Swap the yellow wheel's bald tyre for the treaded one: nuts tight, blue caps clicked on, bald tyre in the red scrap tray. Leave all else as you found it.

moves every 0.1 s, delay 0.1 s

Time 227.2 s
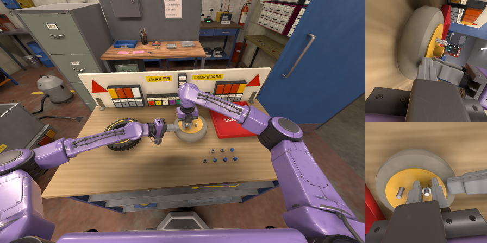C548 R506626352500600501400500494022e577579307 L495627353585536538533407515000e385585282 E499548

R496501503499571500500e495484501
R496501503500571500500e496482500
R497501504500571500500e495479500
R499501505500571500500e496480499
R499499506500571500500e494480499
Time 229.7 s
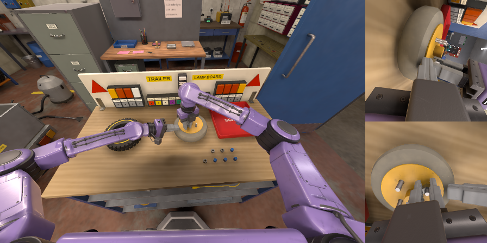C548 R507626352500600500411500454016e577582307 L495627353585536538533407515000e385585282 E499548

R501501502
R500501501500494500500
hold
hold
R499501500500525500510
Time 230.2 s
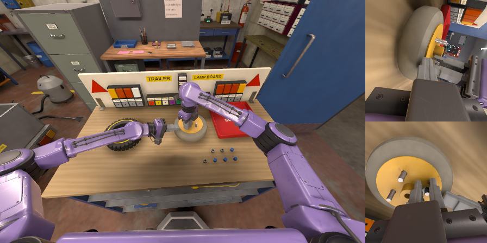C548 R507626353500600500436500423016e576585306 L495627353585536538533407515000e385585282 E499548

R498501499500550500506e501486502
R497501499500567499500
R498501500500571500500e500480502
R497500501500571500500e499482501
R496500502500571500500
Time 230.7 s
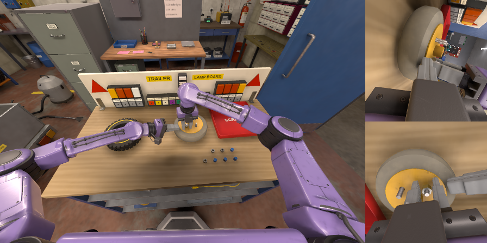C548 R506626352500600501400500494023e576578307 L495626353585536539533407515000e385585282 E499548

R496500503500571500500e495480501
R496501503500571500500e496481500
R497500504500571501500e496483500
R498500505500571501500e495482500
R499501506499571500500e494482499
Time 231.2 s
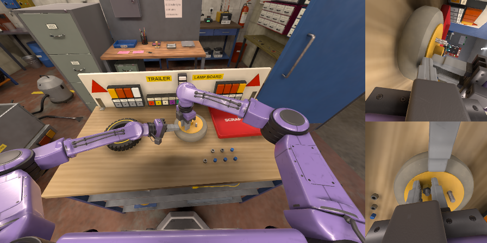C548 R504626353500600501442500582022e575570307 L495627353585536538533407515000e385585282 E499548

R500501506499570500500e493482499
R500500505500570500500e494481498
R502500505500567500500e495482498
R502500504500546500500e497488498
R501500502500518500478
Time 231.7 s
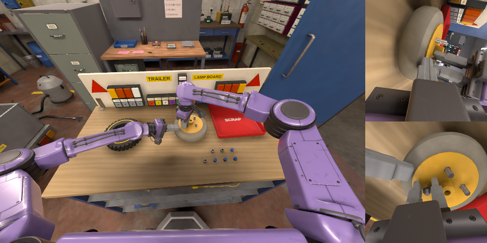C548 R505626355500600500555500583022e572562307 L495627353585536539533407515000e385585282 E499548

R499501499500481500500
R499501498500452500500e504513502
R499501497500435500500
R499501496500430500500e506519502
R500501496500429500500e505520502
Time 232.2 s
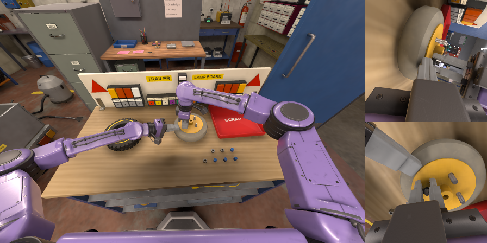C548 R504626354500600500509500600016e573564307 L495626353585536538533407515000e385585282 E499548

R501501497499429500500e505521501
R502501497499429500500
R503501498500429500500e505521501
R504501498500429500500
R504501499500429500500e505520499
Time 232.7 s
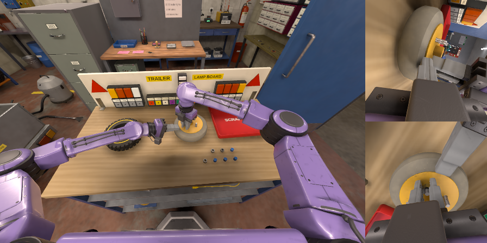C548 R505626352500600500414500551016e575572307 L495627353585536538533407515000e385585282 E499548

R504501500499429500500e502519499
R504501501499429500500e500520499
R504501502500429500500e499520499
R504501503500433500500e499520498
R502501502500454500500
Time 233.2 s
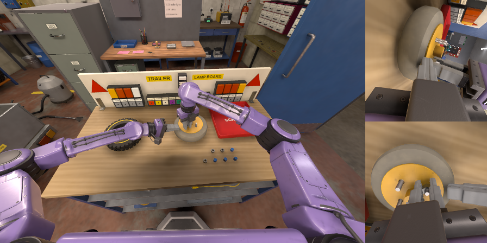C548 R507626352500600500411500454016e577581307 L495626353585536538533407515000e385585282 E499548

R501501501500482500510
R499501500500519500506
R498501499500548500500e502488501
R497500499500566500500
R496500500500571500500e500483501
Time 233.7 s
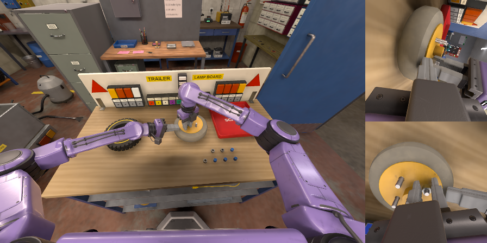C548 R507626352500600500413500451022e577582307 L495626353585536538533407515000e385585282 E499548

R496500501500571500500e499482501
R496501502499571500500e497483502
R496501503499571500500e495481501
R496500503500571500500e496479500
R497500504500570500500e495479500
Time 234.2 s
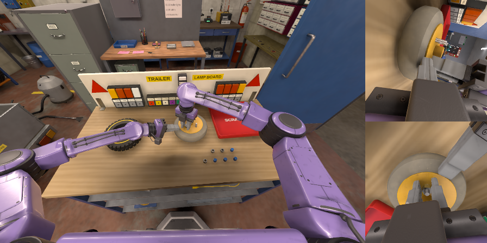C548 R505626352500600500413500549022e576574307 L495627353585536538533407515000e385585282 E499548

R498500505500570500500e495479499
R499500506500571500500e495483499
R500500505500571500500e494481499
R501501505500571500500e495482498
R502501505500567500500e495483498
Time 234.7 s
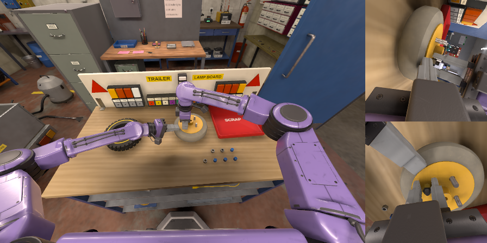C548 R504626354500600500506500600022e573565307 L495627353585536538533407515000e385585282 E499548

R501501504500546501500
R501500503500518501478
R500500500500480500500
R499500498500452500500e504514502
R498501497500435500500
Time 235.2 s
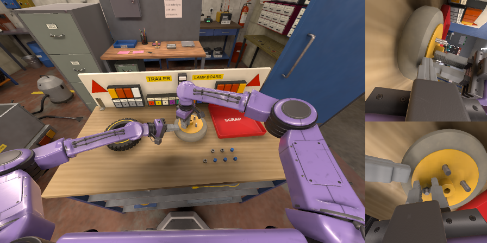C548 R504626355500600500549500587022e572561306 L495627353585536539533407515000e385585282 E499548

R499501497500430500500e505519502
R501501497500429499500
R502501497500429500500e506521501
R502501497500429500500
R503501498500430500500e504521501
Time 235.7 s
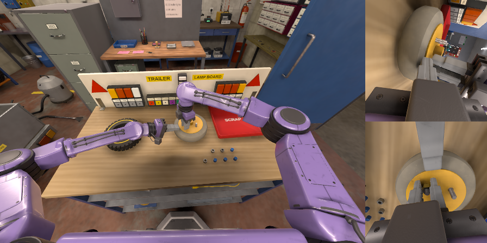C548 R505626353500600500444500583018e575569307 L495627353585536538533407515000e385585282 E499548

R504501499500430500500
R504501499500430500500e504521499
R504501500500429500500e502522499
R504501501500429500500e501520499
R504501502500429500500e499519499
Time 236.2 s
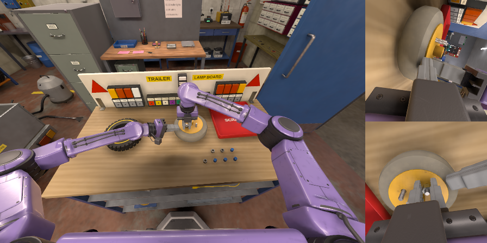C548 R506626352500600500400500498018e577578307 L495627353585536538533407515000e385585282 E499548

R504501503500433500500e498518499
R502501503500454500500
R501501502500478500500
R500501501500494500500
hold
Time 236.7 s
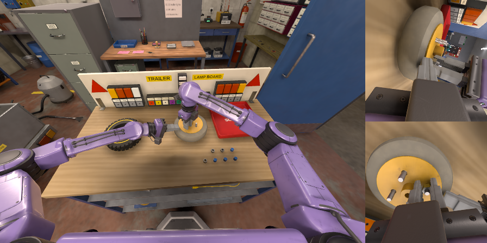C548 R507626353500600500436500423018e576584307 L495626353585536538533407515000e385585282 E499548

hold
R499501500500524500510
R498501499500549500504e502487501
R498501500500566499500
R498500500500569500500e501482501
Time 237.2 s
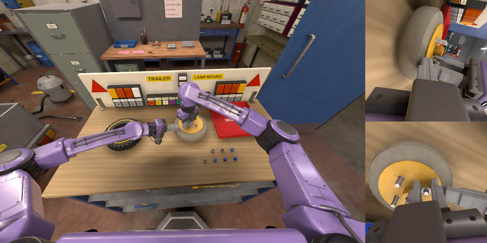C548 R507626352500600500413500450022e577582307 L495627353585536538533407515000e385585282 E499548

R496500501500569500500
R495500501500569500500e498484501
R496500502500569500500e496484501
R497501503500569500500e497484500
R497501504500569500500
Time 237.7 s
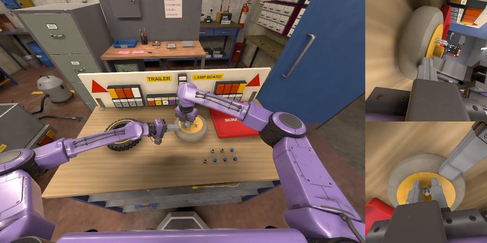C548 R505626352500600500416500554022e576574307 L495627353585536538533407515000e385585282 E499548

R498501505500569500500e494481500
R499500505500568500500e495482499
R500500505500564500500e495485499
R500500504500544501500
R500500502500519501478
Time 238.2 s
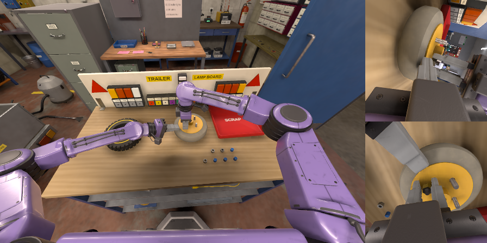C548 R504626354501600500506500600022e573566307 L495627353585536538533407515000e385585282 E499548

R500500500500487500500
R500500499500463500500
R501499498500449500500e503515502
R501499498500445500500
R502498498500445500500
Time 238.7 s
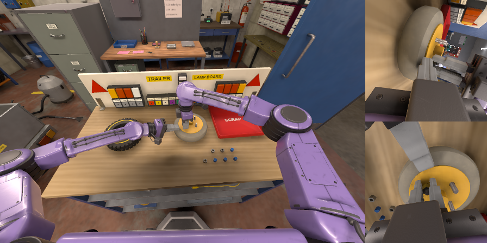C548 R504626353500600500479500598016e574567307 L495627353585536538533407515000e385585282 E499548

R502498498500448500500e504512500
R502498499500464500500
hold
hold
hold
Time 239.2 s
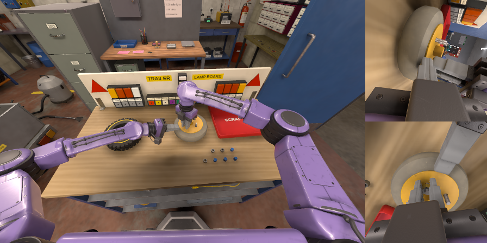C548 R505625352500600500423500564016e576571307 L495626353585536538533407515000e385585282 E499548

R500491501
R500480500
R501471499e500484499
R505470494500501500500e507484497
R515476481499509500500e522485493
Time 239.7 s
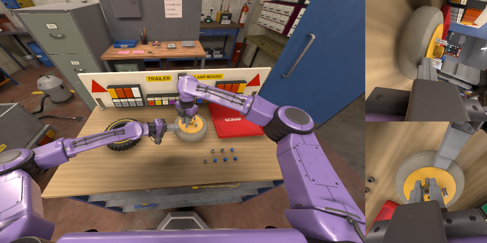C548 R505619352500600500423500564016e576568307 L495626353585536538533407515000e385585282 E499548

R525485465499519500500e538483487
R535495452499526499500e549484481
R539503446499529499500e552486476
R538519449499527499500e550497475
R532536456498523500500e540509479
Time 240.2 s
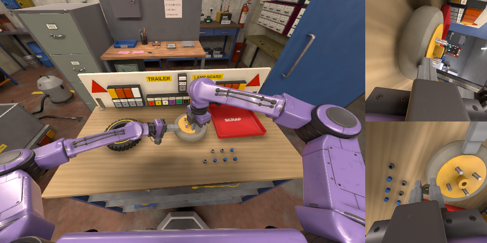C548 R518613334500600501447499585016e592561300 L495627353585536538533407515000e385585282 E499548

R520553471498514500500e526522488
R509560486e511528497
R502554496e502526502
R500541500e500522502
R500528501
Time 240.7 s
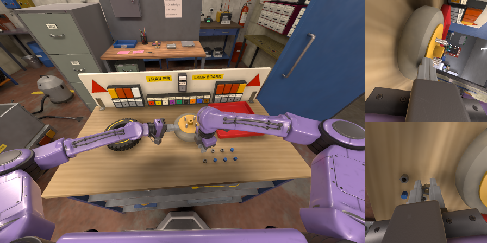C548 R525636324500600500462500592016e603570295 L495627353585536538533407515000e385585282 E499548

R501520501
R500511501
R500505501
hold
hold
R500502501500500500510
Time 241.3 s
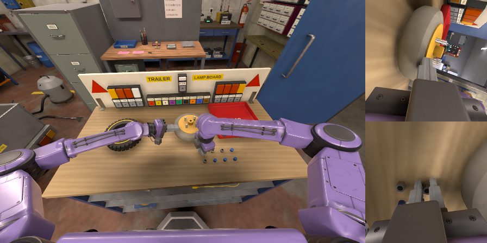C548 R525642324500600500462500592016e603574296 L495627353585536538533407515000e385586282 E499548

hold
hold
hold
R500494501
R500482501
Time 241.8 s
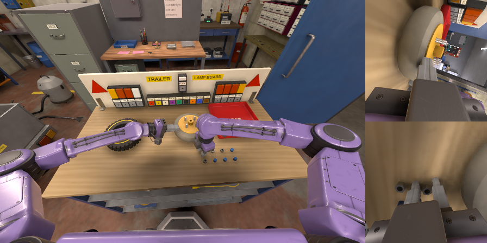C548 R525642324500600500462500592026e603574296 L495627353585536538533407515000e385585282 E499548

R500464502
R499447503e501473497
R495440513499503500500e493472501
R490444529499506500500
R484459547499510500504
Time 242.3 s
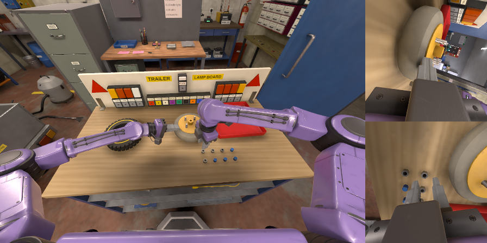C548 R524622326500600500463500593026e603565295 L495627353585536539533407515000e385585282 E499548

R479477560500513500500
R477492566500514500505e452498522
R477500566500514500500e450504520
R481507556501512500505e455510517
R487514540501509500500
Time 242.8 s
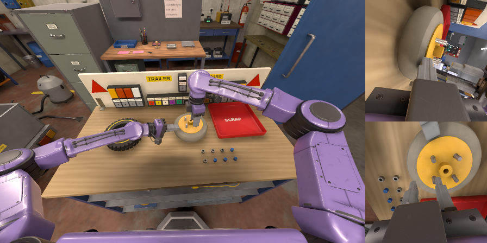C548 R516614350500600499481501598035e585560303 L495627353585536539533407515000e385585282 E499548

R492522524501505500500
R497526512
R499527505
R500526502
R500521501
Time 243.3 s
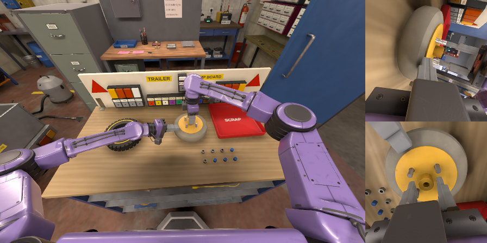C548 R512622361500600499489501599040e575565307 L495627353585536539533407515000e385585282 E499548

hold
hold
hold
R501501501500500500460
hold
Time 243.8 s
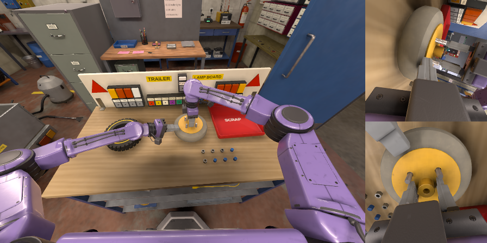C548 R512627361500600500489500599040e575567307 L495627353585536539533407515000e385585282 E499548

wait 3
R500498502
R500494502
R500491502e499498500
R500488502e499497500
R500488501
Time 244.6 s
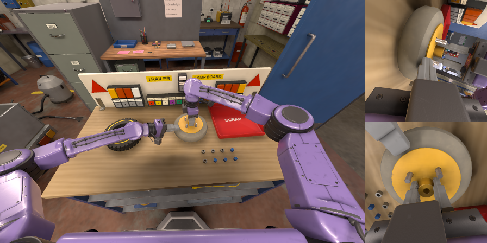C548 R512626361500600499488501599030e575567306 L495627353585536538533407515000e385585281 E499548

hold
R500493501
hold
hold
R500489501
R500483501
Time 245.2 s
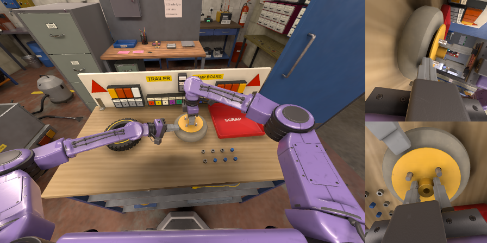C548 R512625361500600499489501599030e575566306 L495627353585536538533407515000e385585281 E499548

R500473501
R500462501
R500457501e500483496
R502461499e500486497
R511473495e510488495
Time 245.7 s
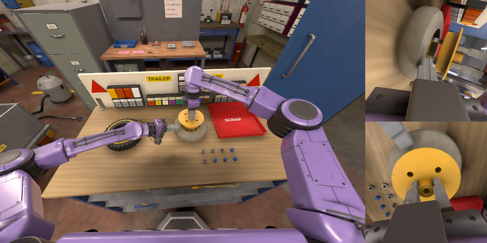C548 R512613361500600500489500599030e575560306 L495627353585536538533407515000e385585282 E499548

R523478490
R541486482
R555492476e556495479
R563498472e563502473
R565500471e561505468
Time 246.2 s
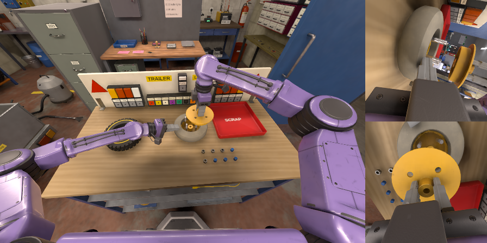C548 R525603355500600501489499599030e588555301 L495626353585536538533407515000e385585281 E499548

R565499471e557505463
R565500470e553507459
R565500470e549510456
R566500470
R565499471
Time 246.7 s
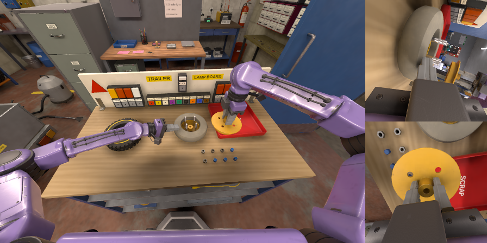C548 R554604342500600501489499599030e614559284 L495627353585536538533407515000e384585281 E499548

R565500471
R565502471
R563507471
R555522475
R544539480
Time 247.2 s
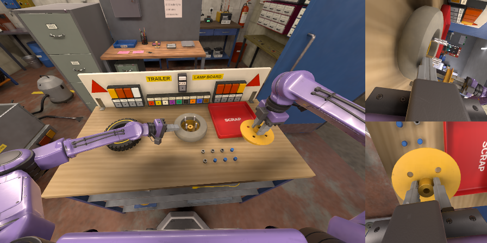C548 R584604328500600501489499599030e630566260 L495627353585536538533407515000e384585281 E499548

R526553488
R512558494
R502550498
R500538500
R499525500
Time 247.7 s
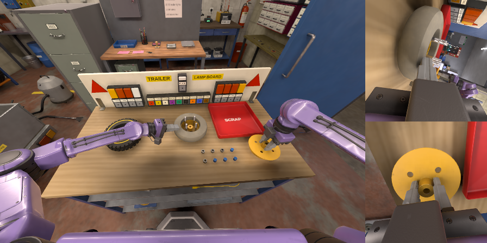C548 R596626323500600500489500599030e633573248 L494627353585537538533407515000e384585281 E499548

R500518500
R499510500
hold
hold
hold
